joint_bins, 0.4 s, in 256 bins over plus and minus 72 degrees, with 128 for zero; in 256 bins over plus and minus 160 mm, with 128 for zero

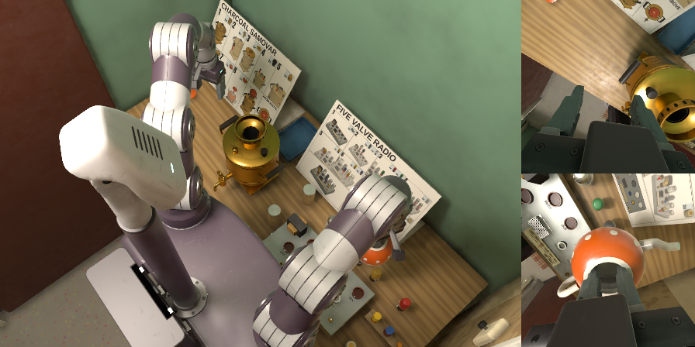R joints -8 22 39 94 0 25 -66, 418 -140 259, 0 0 -100, 96 -27 0, 24. L joints 46 20 33 86 0 41 -21, 343 487 333, 0 1 -100, 43 -90 -1, 66. Torso joints 880. Base. Camera -80 -311 1483, 28 37 -88, 78 -62 -2

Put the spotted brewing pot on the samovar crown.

106 111 124 140 127 136 96 84 128 128 128 128 128 128 128 180 128 128 128 128
